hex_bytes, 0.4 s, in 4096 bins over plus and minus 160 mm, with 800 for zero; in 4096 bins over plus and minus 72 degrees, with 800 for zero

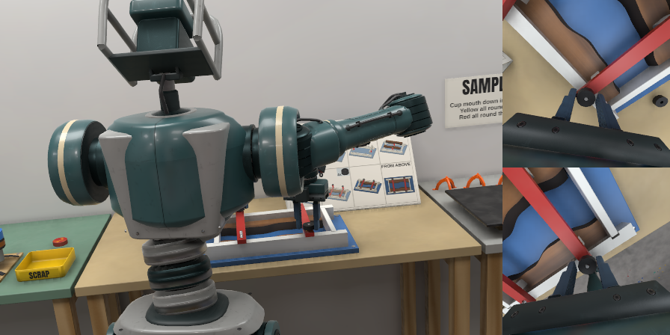R 99 566 1451, 0 100 0, 94 1 -35, 37. L -89 567 1647, 0 100 0, -78 0 -62, 37. Base. Camera 1550, -2 26 96, 100 9 0

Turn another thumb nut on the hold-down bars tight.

7FC8057FC8037F62F9AA47FD8028027FC8002FDAAB800800800
